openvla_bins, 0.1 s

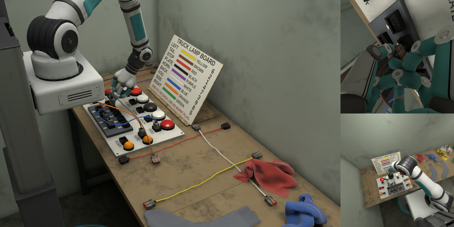R -257 -71 1605, -54 78 31, 51 60 -62, 15, tips 0 -21 151, 25 -8 108, -4 -5 133, -6 17 144, 20 7 93. Base. Camera 894, 1 -84 -54

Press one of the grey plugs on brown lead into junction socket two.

128 128 128 128 128 128 1 128 128 128 128 128 128 128 128 128 128 128 128 128 128 128 128 128 128
